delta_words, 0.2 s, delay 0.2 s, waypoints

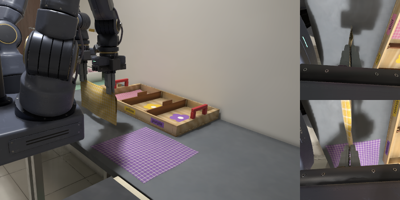R -124 259 860, 6 99 -8, 74 0 67, 2. L -257 258 1007, 7 99 -8, 73 0 68, 2. Base. Camera 1192, 2 31 95, 100 -6 0

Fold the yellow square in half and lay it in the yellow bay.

R right 27 up 14 away 32 ccw 9 tipright 1 close 2 L right 8 up 15 away 9 ccw 8 tipright 2 open 1 B500500500
